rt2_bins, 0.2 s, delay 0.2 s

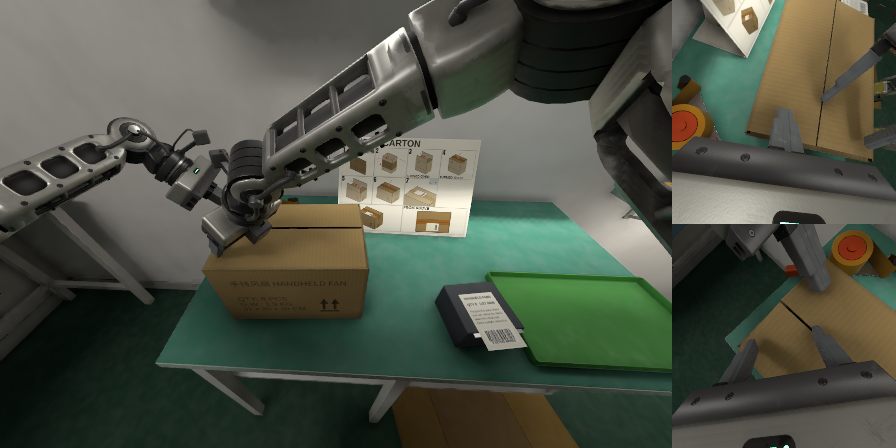R 426 191 219, 32 46 -83, 83 -56 0, 76. L 517 217 216, 4 -67 -74, -100 -5 0, 0. Base. Head 0 42. Camera 122 0 525, 74 0 -67, 0 -100 0

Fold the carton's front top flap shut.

0 134 127 128 149 116 128 78 128 128 128 128 128 128 255 128 128 128 128 128
